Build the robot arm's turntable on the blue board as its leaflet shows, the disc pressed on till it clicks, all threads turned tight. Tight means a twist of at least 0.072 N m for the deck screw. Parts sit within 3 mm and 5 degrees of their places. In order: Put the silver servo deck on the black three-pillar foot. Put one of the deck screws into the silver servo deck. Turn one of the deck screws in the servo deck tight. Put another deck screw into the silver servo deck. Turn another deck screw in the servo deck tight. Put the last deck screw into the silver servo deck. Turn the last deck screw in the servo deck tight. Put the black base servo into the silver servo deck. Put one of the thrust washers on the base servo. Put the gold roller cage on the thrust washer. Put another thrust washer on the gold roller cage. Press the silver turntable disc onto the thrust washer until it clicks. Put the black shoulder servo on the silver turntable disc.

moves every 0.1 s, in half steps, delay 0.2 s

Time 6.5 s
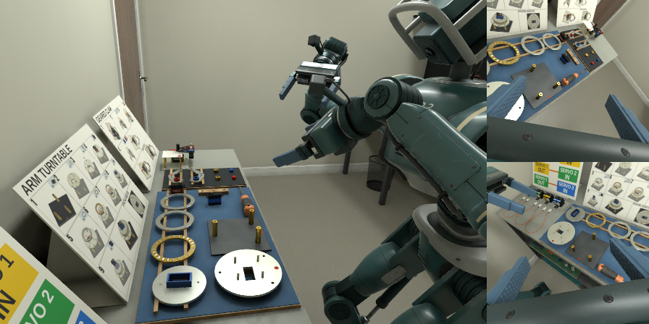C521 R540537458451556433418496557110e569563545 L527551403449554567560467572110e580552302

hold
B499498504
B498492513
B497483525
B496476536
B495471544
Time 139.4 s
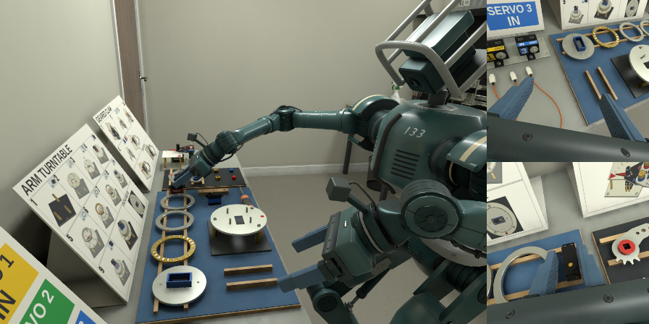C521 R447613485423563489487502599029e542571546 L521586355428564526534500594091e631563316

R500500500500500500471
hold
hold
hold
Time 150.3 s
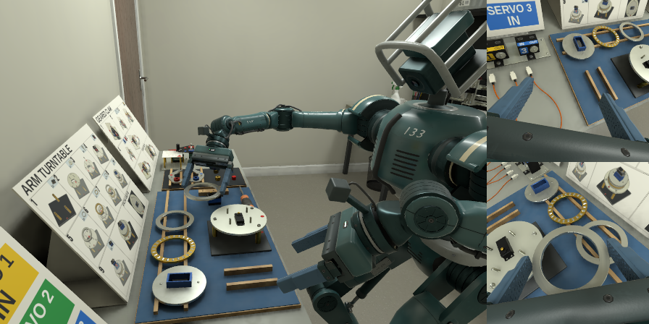C521 R478599445480563425403501526103e540570543 L521586355428564526534500594091e631563316

R575502441500496500500
R562504450500496500500
R544508466500496500500
R526508480
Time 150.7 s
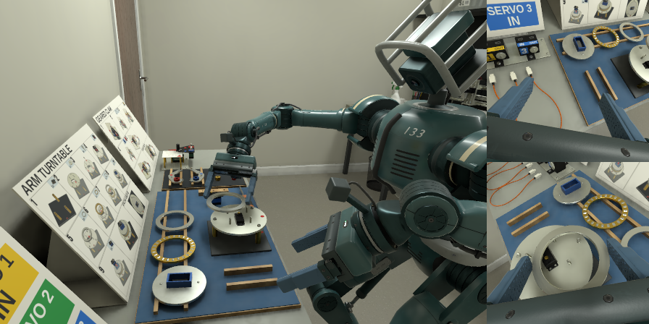C521 R495599432482563424403501523103e539568542 L521586355428564526534500594091e631563316

hold
hold
hold
hold
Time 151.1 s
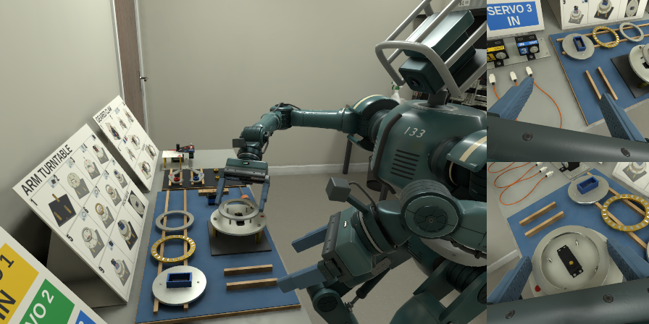C521 R502601427484563424402501521103e538567540 L521586355428564526534500594091e631563316

R500502502
R501506504
R501508504
R501508502
R500508500
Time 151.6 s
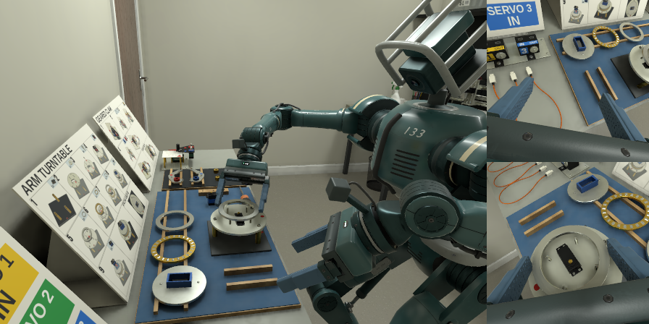C521 R502602427484563424402501521103e538568540 L521586355428564526534500594091e631563316

R500508500
R500510500
R500510500
R500512500
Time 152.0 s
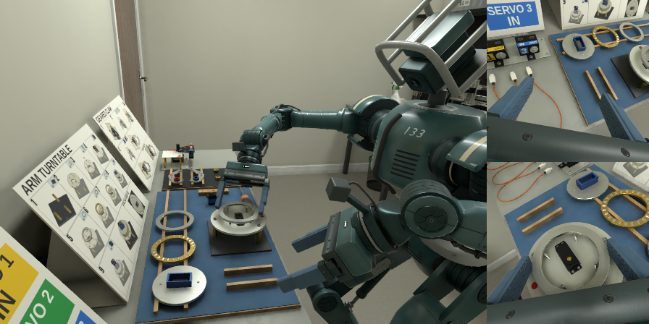C521 R502604427484563424402501521103e538569540 L521586355428564526534500594091e631563316

R502514500
R502512500
R500508500
hold
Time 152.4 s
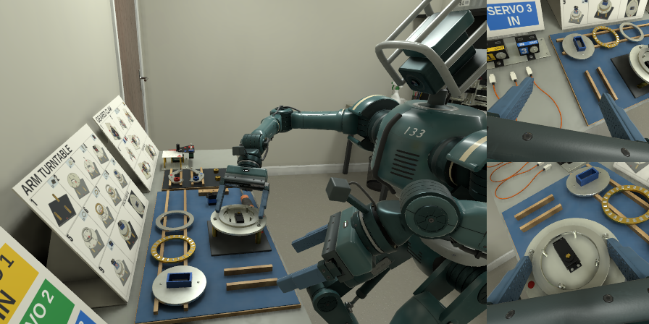C521 R502607427484563424402501521103e539570540 L521586355428564526534500594091e631563316

R500502500
hold
hold
R500504500500500500510
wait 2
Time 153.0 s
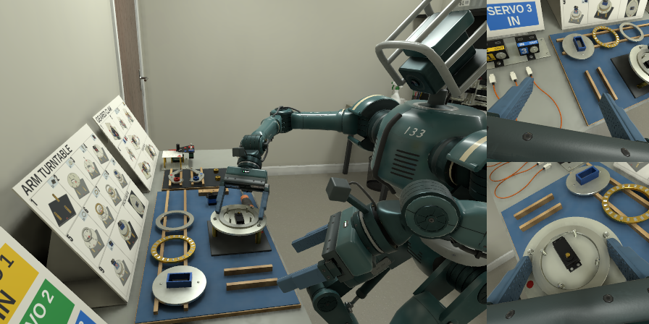C521 R502607427484563424402501521103e539571540 L521586355428564526534500594091e631563316

hold
R500494502500502498500 L489506510500502500519
R499478506 L471514526500506500500
R497462518500504500500 L451522545500512500500
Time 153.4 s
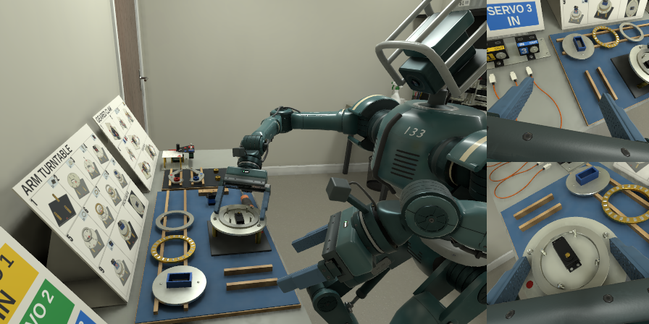C521 R502607428483563424402501522110e539571540 L521586355428564526534500594091e630563316

R496458538500510500500 L435530560500516500500
R492464562500516498500 L426534570500518498500e401522516
R491472582500520498500 L423536573499518498500e401518522
R492480595502522500500 L423534573498520500500
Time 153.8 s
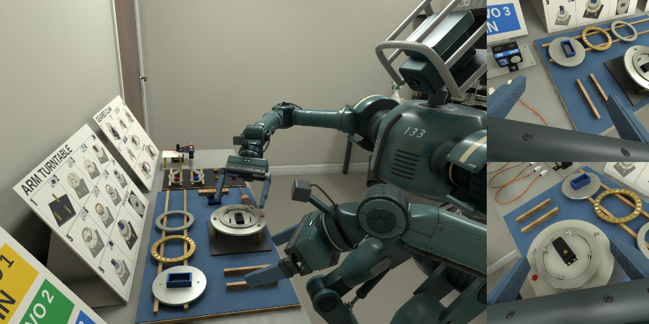C521 R501599436478563426404501529110e542566547 L507593368432565534545499589110e612568318

R491482599502522500500 L423536573500520500500
R491482601500524500500 L421536573500518500500
R491484601500524500500e561484561 L422536571500518500500
R490484603500524498500 L421536573498520500500
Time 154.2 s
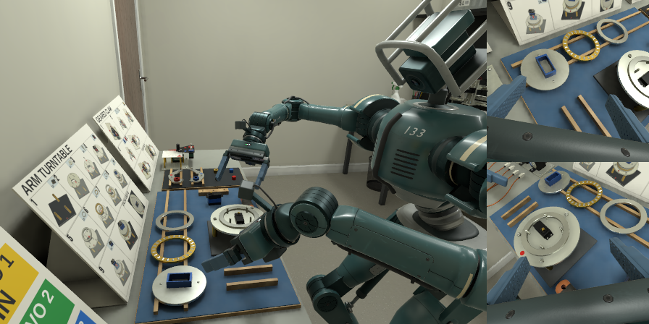C521 R499594457466563431411501545110e554564562 L490600383438566543557500582110e591573327

R491482601500524498500 L421536573498518500500
R490482603502524500500 L422536571500518500500
R490482603502524500500 L422536569500518500500
R491484599502524500500 L432530563500516500500
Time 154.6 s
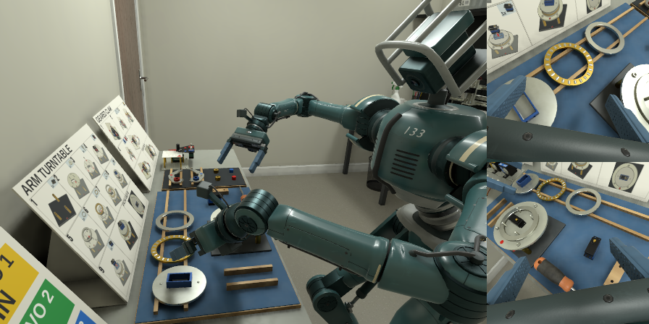C521 R497591479454564438421501561110e568562573 L473609399446567552569500572110e572578342

R491484599500524498500 L443524552498514500500
R494484589500520498500 L462516534500508502500
R494488573502516500500 L482506514
R496494547502512500500 L496502501500500500500
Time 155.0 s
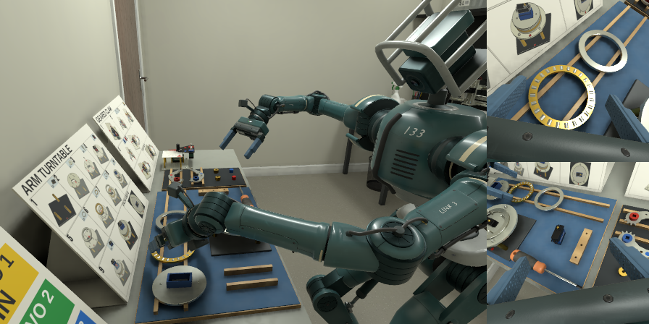C521 R495587500444564447432501573110e581561580 L462614411452567557576500565110e561579360

R497496520
hold
hold
hold
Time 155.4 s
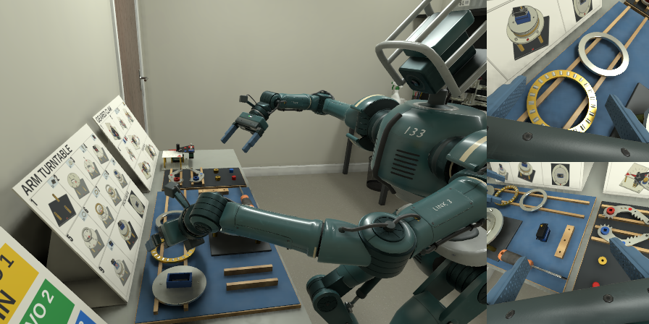C521 R494586506441564451436501577110e585561581 L461614411452567557576500565110e560579361

L499512498
L499524498
R500502500 L500526500
L500518500
L500510500
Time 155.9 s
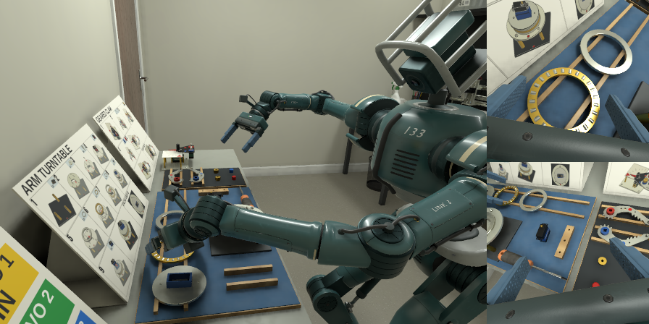C521 R494586506442564451436500577110e585561581 L461617410452567557576500565110e560581362

L500504500
hold
L500500500500498500460
L500500500500498500460
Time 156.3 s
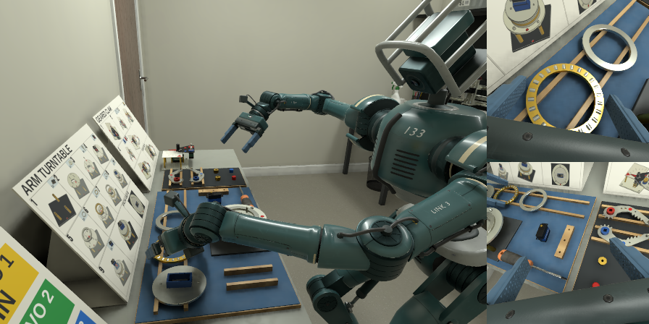C521 R494586506442564451436500577110e585561581 L461619411452567557576500565110e560582362

L500500500500500500460
hold
hold
L500500500500500500460
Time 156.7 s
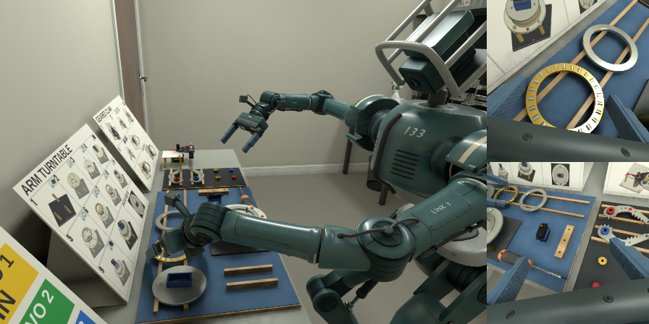C521 R494586506442564451436500577110e585561581 L461619410452567556576500565110e560582362

L500500500500500500490
L500500500500500500490
L500490500500500500490
L500476500
L500454500
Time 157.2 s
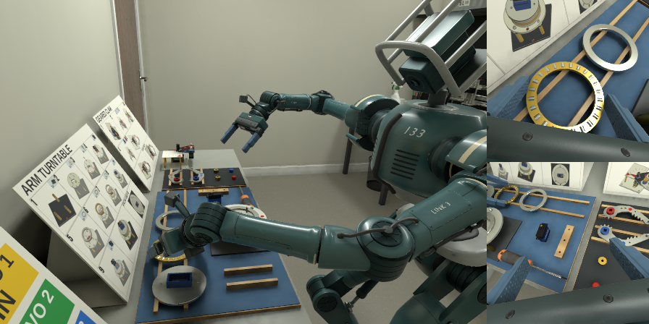C521 R494586506442564451436500577110e585561581 L461619411452567556576500565103e560582362

L502434500
L511426505
L530434514
L551454526
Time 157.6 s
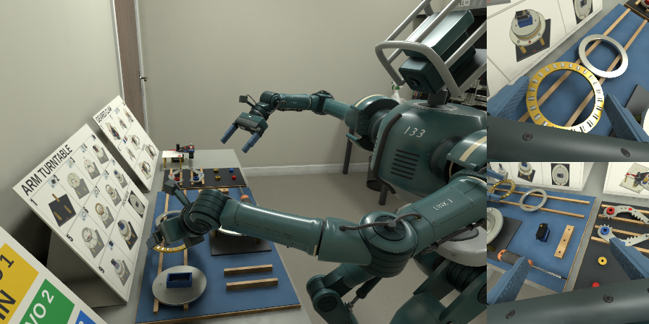C521 R494586506442564451436500577110e585561581 L461611411452567556576500565103e560577360

L573474537
L589492546
L597500550
L595502549
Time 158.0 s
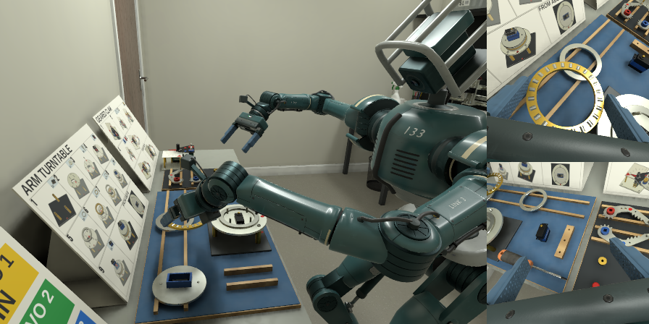C521 R494586506442564451436500577110e585561581 L471600416451567556575500566103e564573351

L591504548
L577506538500502500500e518496480
L555508528e512496486
L531508516
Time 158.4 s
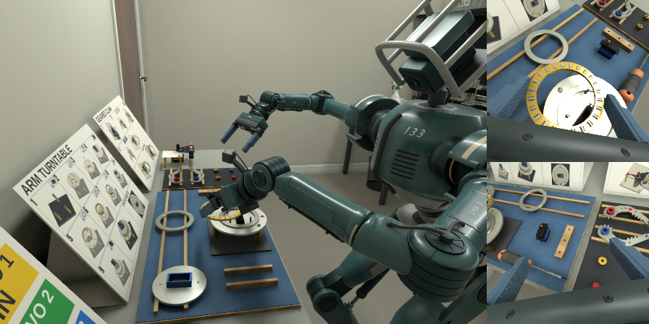C521 R494586506442564451436500577110e585561581 L492601426451567556575500566103e571573343

R500500500
hold
hold
hold
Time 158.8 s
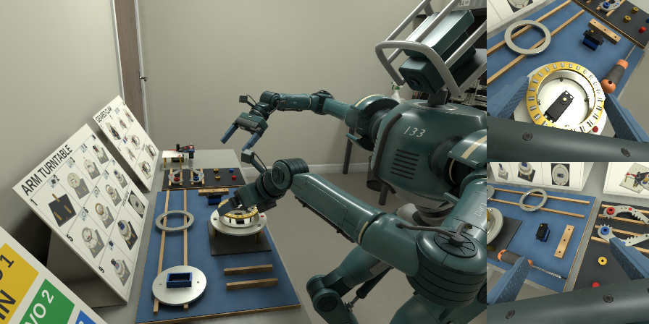C521 R494586506442564451436500577110e585561581 L500602430452567556576500565103e573573341

L502502500
L502504499
L503506497
L501508496
L500508498
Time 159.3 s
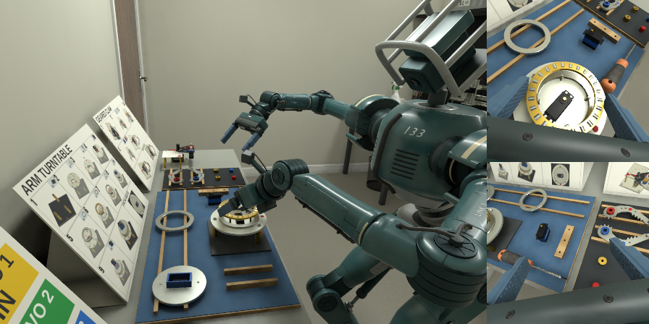C521 R494586506442564451436500577110e585561581 L500603430452567556576500565103e573573341

L500508498
L500510500
L500510500
L500510500
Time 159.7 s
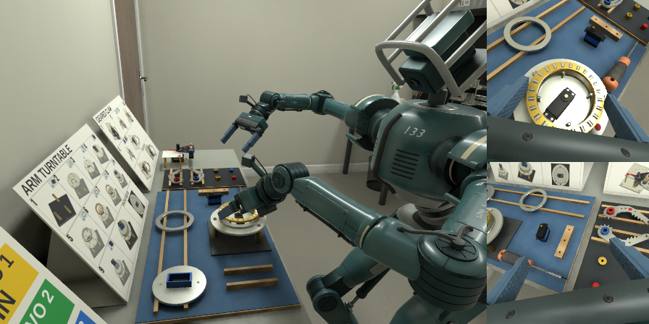C521 R494586506442564451436500577110e585561581 L500605430452567556576500565103e573574341

L500510500
hold
hold
L500502500500500500510
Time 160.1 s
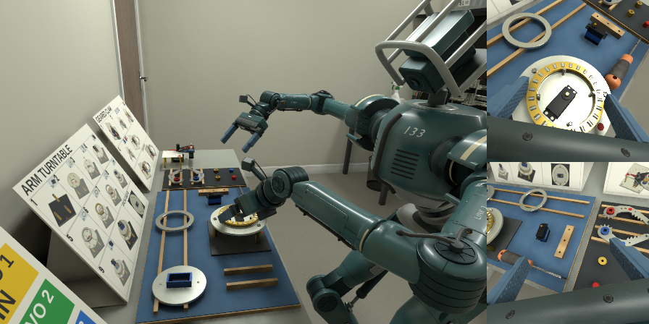C521 R494586506442564451436500577110e585561581 L500607430452567557576500565103e573575341

hold
hold
hold
R499502498 L500498500
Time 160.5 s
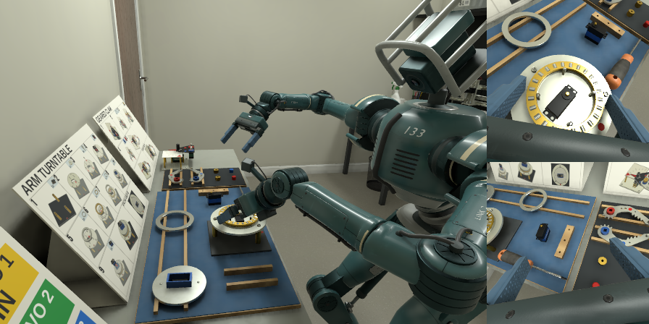C521 R494586506442564451436500577110e585561581 L500607430452567556576500565110e573576341

R489508479500498500500 L501486496500498500500
R476516457500496500500 L502474490
R463526435500492500500 L507468473500494500500
R456532423500490500500 L514468454500490500500
R453534416498490501500e418504456 L520470431501486502500
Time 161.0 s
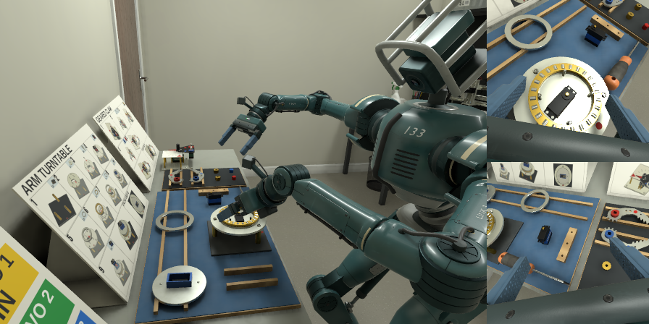C521 R490589500443564449434500575110e576562577 L500603428451567556575500566110e575573339

R452534413498490501500e422500451 L524476413501484502500
R452532413500490502500e424506443 L526482406500482500500
R450534413500490500500 L525482403500482500500
R450536413500492500500 L525482403500482500500
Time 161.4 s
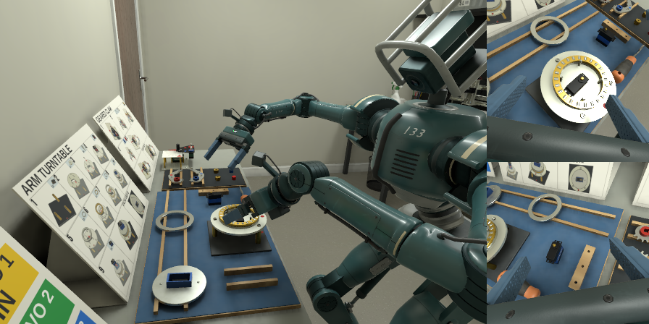C521 R480596481447564444428501570110e559563566 L505598412444566550567500574110e588571328

R451534411500490502500 L527482404500482500500e577480464
R452536413498490501500 L529480404500480500500e580478469
R452534413498490501500 L527480404501480502500
R452534413500490502500 L527482402501482502500
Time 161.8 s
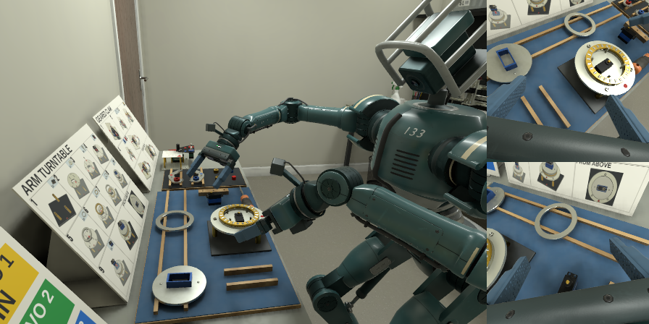C521 R470603462451564440423501564110e544567551 L511593391438566542556500583110e605567320

R452532420500492502500 L526484406500482500500
R460528432500494500500 L526482406500482500500
R470520449500496500500 L525482409500482500500
R482512473 L522486423500484500500
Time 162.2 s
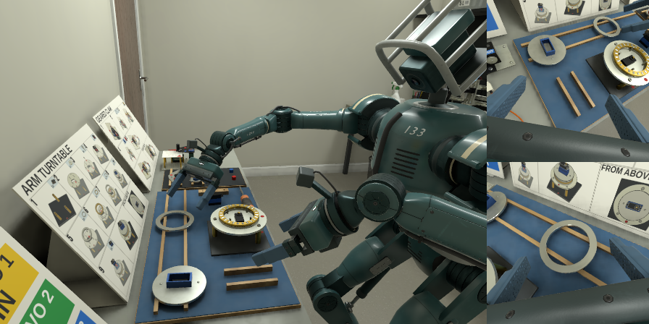C521 R461610445455563437419501559110e537571536 L516590372432565534545500589110e618565317

R494504492500498502500 L516490444500488500500
L507494471
L502498490
hold
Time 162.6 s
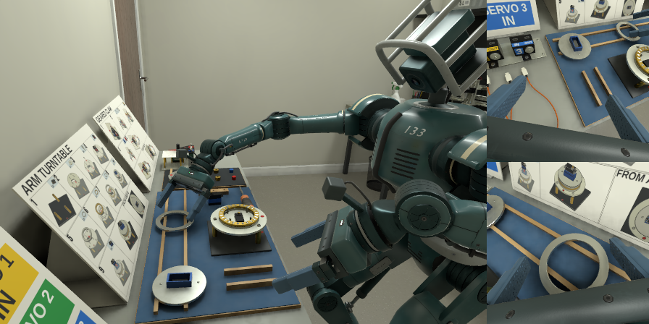C521 R457613438457563435417501556110e534573527 L521586355428564526534500594110e631562316

L500500500
R500502502
R498512501
R498524500
R500526498
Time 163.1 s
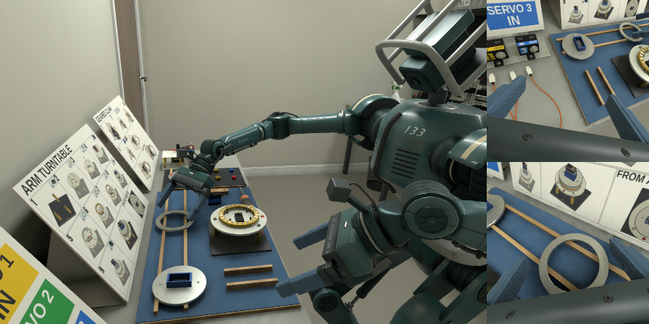C521 R457613438457563435417501556110e534573528 L521586355428564526534500594110e631562316

R500520500
R500510500
R500504500
hold
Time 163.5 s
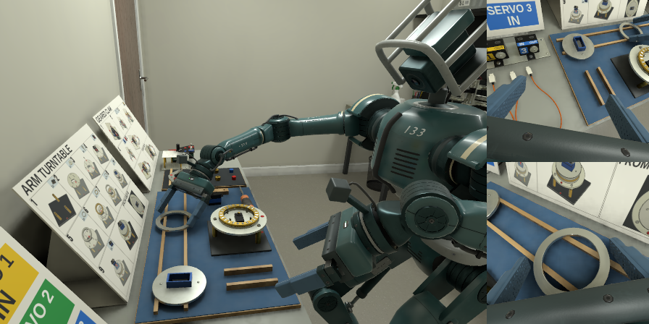C521 R456618438456563435417501556110e535576527 L521586355428564526534500594110e631562316

R500500500500500498460
R500500500500500498460
R500500500500500500460
R500500500500500500460
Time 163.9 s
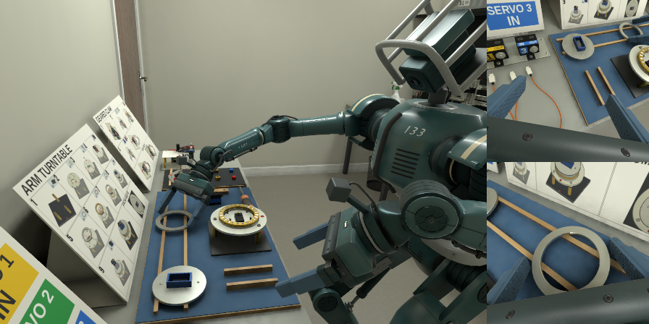C521 R456618438457563435417502556106e535576527 L521586355428564526534500594110e631562316

R500500500500500500490
R500500500500500500490
R500492500500500500490
R500476500
R500452500
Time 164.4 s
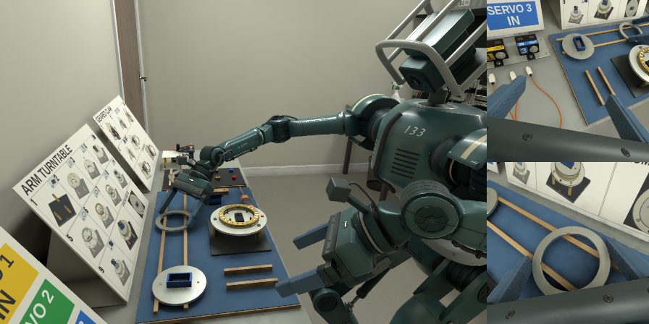C521 R456618438457563435417502556103e535576526 L521586355428564526534500594110e631562316

R500428498
R514424495
R535434491
R562456485
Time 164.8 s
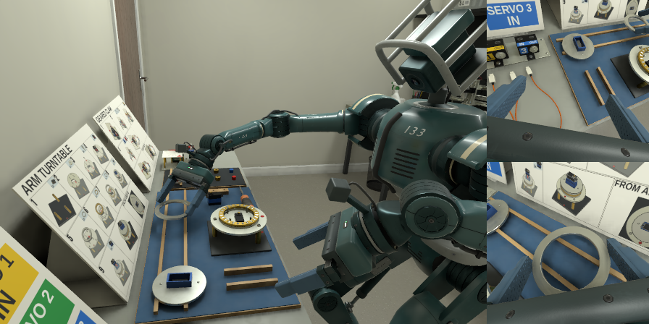C521 R457606438457563435418501557103e534572527 L521586355428564526534500594110e631562316

R586476477
R602492473
R609498470e510482527
R609502470
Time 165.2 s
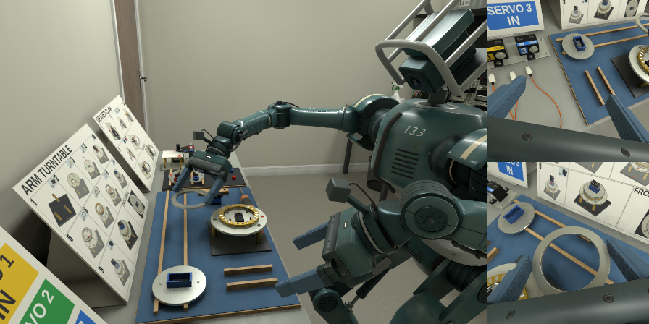C521 R475599434456563436418501557103e536564535 L521586355428564526534500594110e631562316

R602504473500500500500
R586506477
R562510483
R536508489
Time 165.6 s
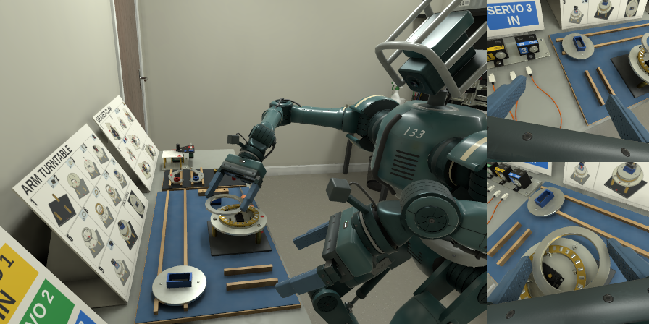C521 R496600429456563436418500557103e537564538 L521586355428564526534500594110e631563316

hold
R502500499
hold
hold
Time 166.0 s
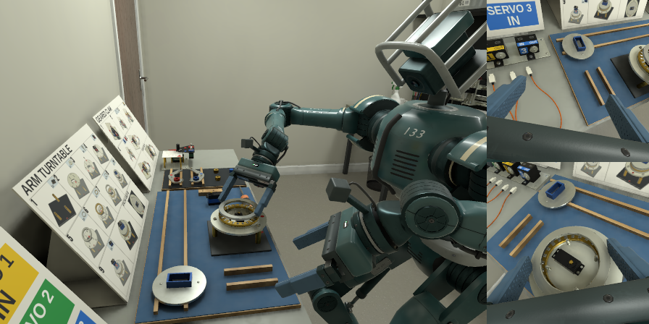C521 R501601427456563436418500557103e537565538 L521586355428564526534500594110e631563316

R500502500
R500506500
R500508500
R500508500
R500508500
R500506500
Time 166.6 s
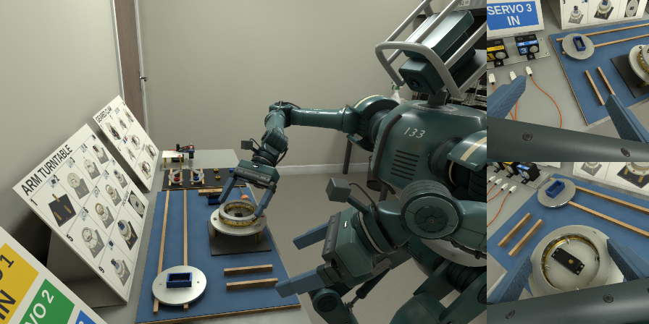C521 R501602427456563436418501557103e537566537 L521586355428564526534500594110e631563316

R502504500
R502504500
hold
R500502500
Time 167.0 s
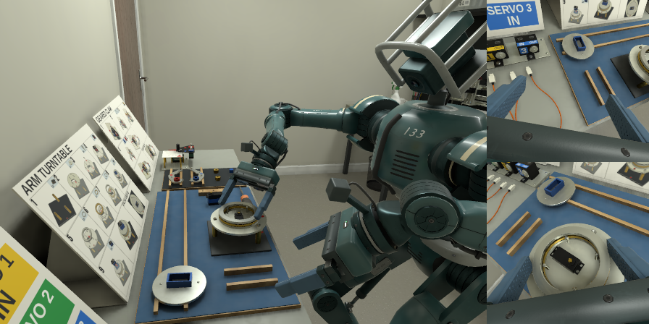C521 R501603427456563436418500557103e537567537 L521586355428564526534500594110e631563316

hold
hold
R500502500500500500510
hold
hold
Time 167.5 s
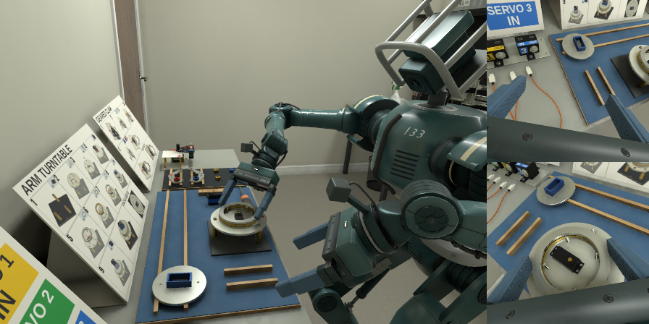C521 R501604427456563436418501557104e537567538 L521586355428564526534500594110e631563316

hold
R500494500 L490504506500498500460
R500484500 L472512513500492500460
R499474512500502500500 L453524523500488500460e444506500
R497470528500504500500 L436530531500484502460e429510504
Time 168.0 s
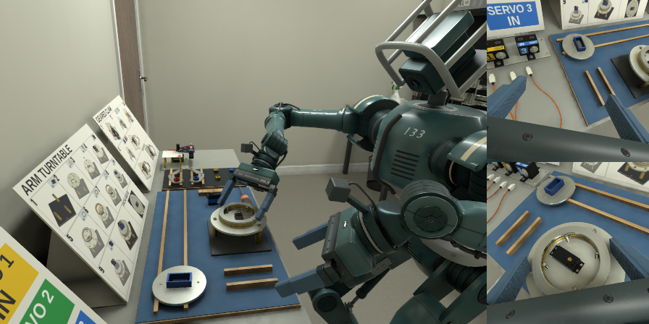C521 R501603427456563436418501557110e537566538 L520587355428564525533500595100e628564316

R495470552500506500500 L427532537500482502460
R492478579502508500500e534480562 L424536540500480500460
R492482595502508499500e545480574 L422536540500478500500
R492482603500508498500e555488576 L422536540501478502500
